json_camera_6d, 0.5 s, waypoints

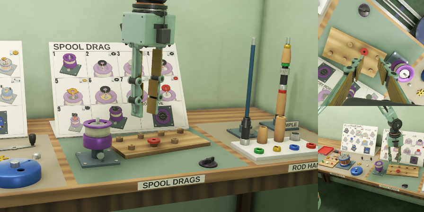R -37 0 1117, -6 97 22, -66 13 -74, 47. Camera 1170, 4 -97 -23
{"arm": {"position": [-0.037, 0.000, 1.117], "rotation": [0.749, 0.186, -0.636, -0.660, 0.130, -0.740], "gripper": 0.047}}

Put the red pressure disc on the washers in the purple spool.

{"arm": {"position": [-0.013, 0.047, 1.146], "rotation": [0.744, 0.185, -0.642, -0.667, 0.146, -0.730], "gripper": 0.047}}
